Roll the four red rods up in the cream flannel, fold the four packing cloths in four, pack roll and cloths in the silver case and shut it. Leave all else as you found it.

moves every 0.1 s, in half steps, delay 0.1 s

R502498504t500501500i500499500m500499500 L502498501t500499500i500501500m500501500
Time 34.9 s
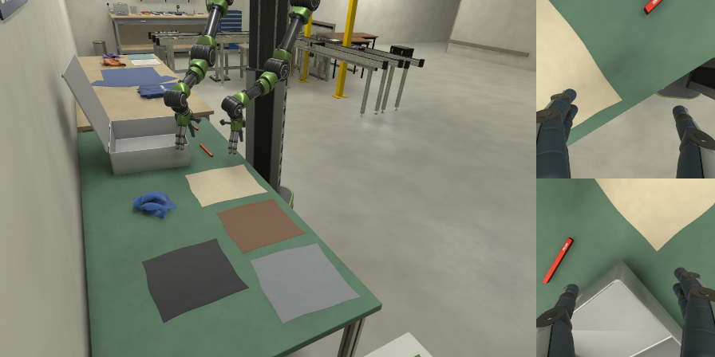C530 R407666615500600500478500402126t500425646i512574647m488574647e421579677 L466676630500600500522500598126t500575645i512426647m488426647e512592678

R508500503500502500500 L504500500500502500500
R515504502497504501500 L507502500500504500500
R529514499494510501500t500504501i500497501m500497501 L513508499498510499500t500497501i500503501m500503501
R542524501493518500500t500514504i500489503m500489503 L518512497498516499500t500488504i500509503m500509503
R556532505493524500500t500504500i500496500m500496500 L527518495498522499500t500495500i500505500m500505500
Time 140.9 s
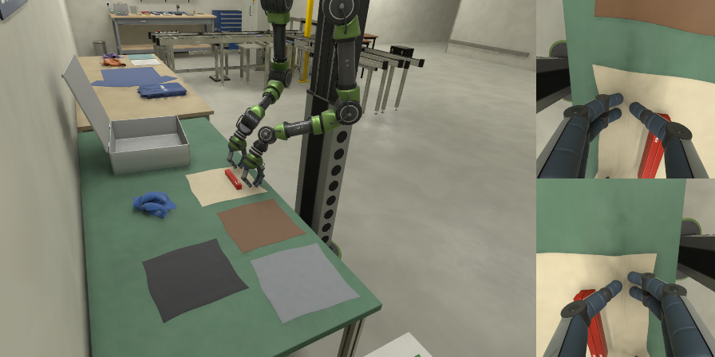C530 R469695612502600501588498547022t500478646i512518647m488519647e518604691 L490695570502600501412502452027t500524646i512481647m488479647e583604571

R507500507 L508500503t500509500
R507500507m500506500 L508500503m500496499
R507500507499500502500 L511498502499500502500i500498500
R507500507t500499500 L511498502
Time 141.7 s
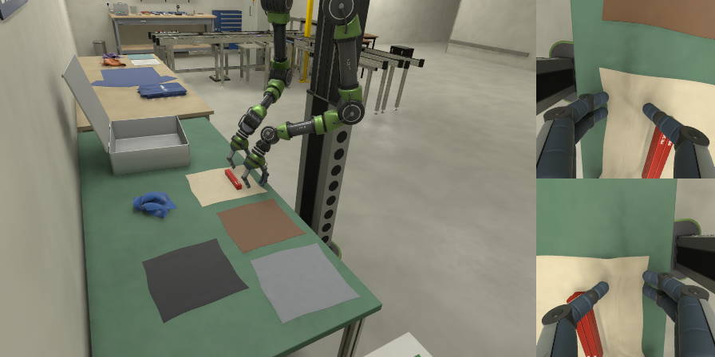C530 R471695614501600501588499547045t500468645i512531646m488531647e518603694 L492695570501600500412501452047t500532646i512469647m488469646e585603571

R507500507 L511500502
R507500507 L508500503
L508500503
R505500503 L506500502
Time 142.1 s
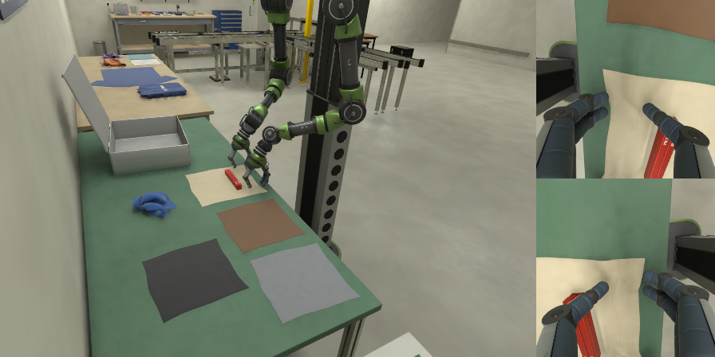C530 R472695615500600500588499547045t500468645i512531646m488531647e519602695 L494695571501600500412501452047t500532646i512469647m488469646e587603570

R505500503
L503500499
R502504501 L502504501
R502508501 L502508501
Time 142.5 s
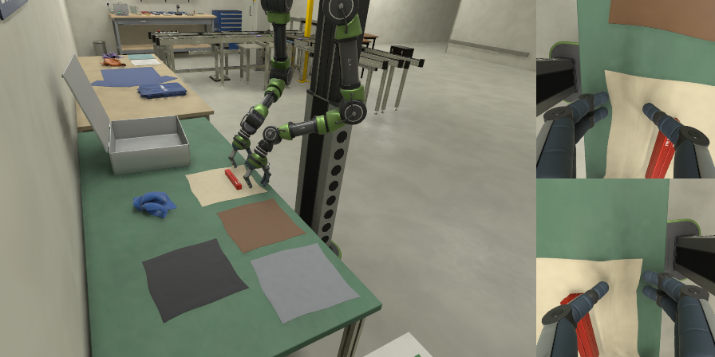C530 R473695616500600500588500547045t500468645i512531646m488531647e519602696 L494695571501600500412501452047t500532646i512469647m488469646e587603570

R500514500 L502514501
R500516500 L502516501
R500516500 L500514500
L500510500
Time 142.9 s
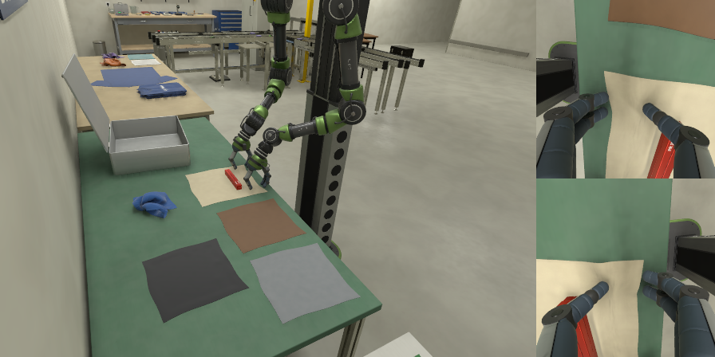C530 R473698616500600500588499547045t500468645i512531646m488531647e518603695 L494697571501600500412501452047t500532646i512469647m488469646e586603570

R502506501
hold
hold
Li500500499
Rm500501500
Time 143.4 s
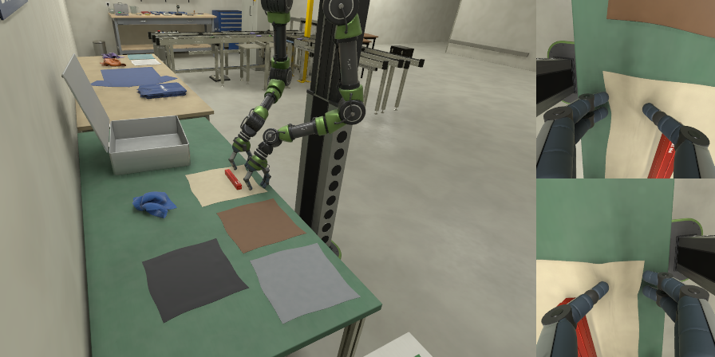C530 R473698616500600500588500547045t500468645i512531646m488530646e518603694 L494698571500600500412500452046t500532645i512469646m488469646e586603570

Rt500502500i500498500m500499500 Lt500498500i500502499m500502500
R500504500t500505500i500497500m500496500 L501504498t500495499i500504499m500503499
R498504499t500511498i500492499m500491499 L498504499t500498500i500502500m500502500
R496504500t500517495i500487497m500486497 L497504498t500496499i500502500m500502500
R496504500t500521493i500483496m500483495 Lt500489498i500507499m500509499
R496502500t500517494i500486496m500486496 L497502498t500481495i500514497m500515497
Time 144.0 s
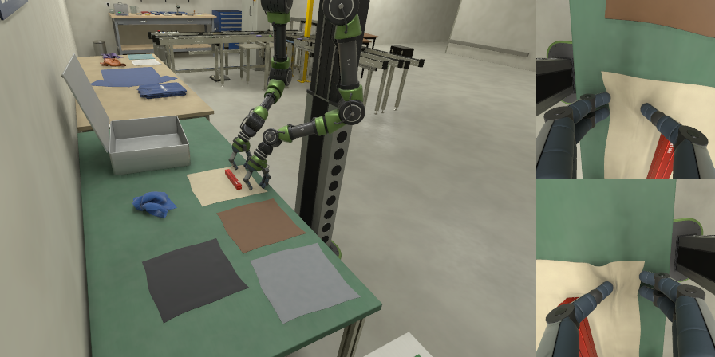C530 R472698615500600500588500547023t500480643i512522645m488521645e518603694 L494698570500600500412500452040t500528645i512472646m488471646e585603570

R497500498t500508499i500492499m500492499 L497502498t500480494i500516496m500517496
R497498498t500500502i500498501m500498501 L495500497t500484494i500514496m500515496
R497498498t500497503i500501502m500501502 L495500497t500490497i500510498m500510498
R495498497t500495503i500503502m500503502 L495500497t500497501i500505500m500504500
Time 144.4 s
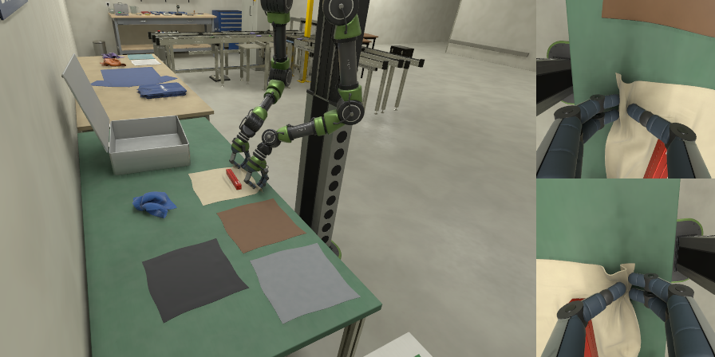C530 R471698615500600501588499547004t500490641i512512643m488511643e518603693 L493698570501600500412501452002t500507639i512488642m488488642e584604571

R495500497t500493503i500504502m500505502 L497500498t500502503i500501502m500500502
R495500497t500491503i500506502m500506502 L497500498t500504503i500499502m500498502
R495500497t500494503i500504502m500504502 L497500498t500504503i500498502m500498502
Rt500501501i500500501m500499501 L495500497t500504503i500498502m500498502
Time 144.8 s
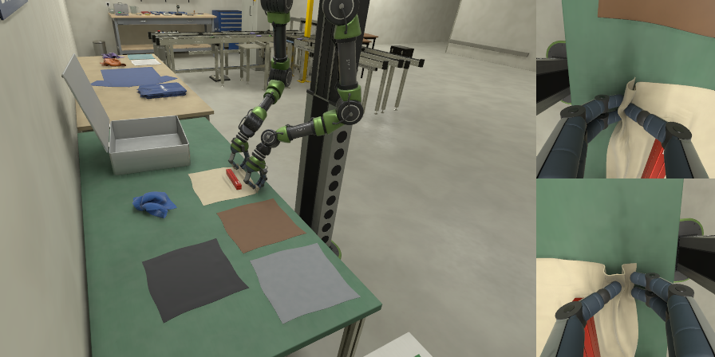C530 R470698614500600501588499547015t500484644i512516645m488516645e518603692 L492698570501600500412501452002t500508641i512489644m488489644e584604571

R496502500t500509497i500494499m500492498 L495498497t500506503i500496502m500496502
R496502500t500516493i500488496m500487495 Lt500508503i500495502m500495502
Rt500512495i500490497m500490496 Lm500495501
Rt500503499i500497499m500496499 Lt500507502m500496501
